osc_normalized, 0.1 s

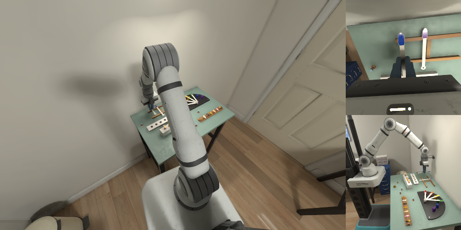R 625 29 72, 0 0 -100, 19 -98 0, 9. Camera -5 120 706, 60 -25 -76, -39 -92 0

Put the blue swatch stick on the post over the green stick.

[0.043, -0.119, 0.036, -0.001, 0.000, -0.054, 1.00]
